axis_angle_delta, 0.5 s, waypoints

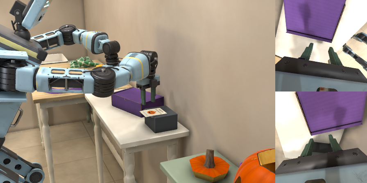R 656 -184 86, 0 1 -100, 94 33 0, 50. L 569 77 102, 2 1 -100, -94 -33 -2, 52. Base. Camera 88 -1473 584, 35 88 -30, 93 -38 -2

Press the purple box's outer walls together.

right position: 0.9 0.7 -4.4; rotation: 0.11 -0.99 0.02 0.3
left position: 0.9 0.3 -6.2; rotation: -0.32 0.91 -0.28 1.1; gripper: 4.9
base: 0.0 0.0 0.0
